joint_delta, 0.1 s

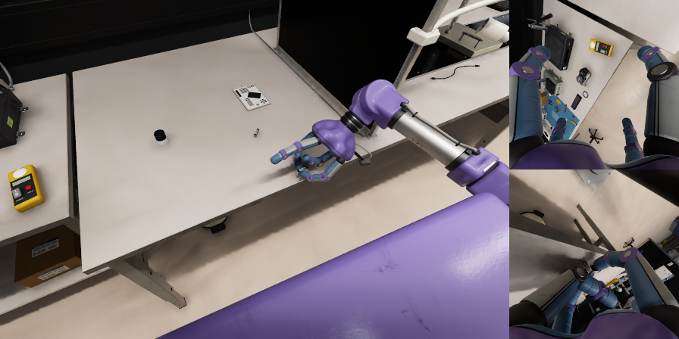R joints -5 59 108 133 -102 -46, 437 -317 19, -4 68 -73, -3 73 68, 84, tips 0 35 122, 13 0 166, 0 138 162, -13 0 166. L joints 24 117 134 -111 87 -88, 473 416 362, 53 19 -82, -18 -93 -33, 195, tips 0 110 179, 110 0 179, 0 -110 179, -110 0 179. Camera 89 -28 601, 56 -23 -80, -38 -93 0

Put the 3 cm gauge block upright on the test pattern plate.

R500500500500500500499t500500502i493500495m500501499r507500495
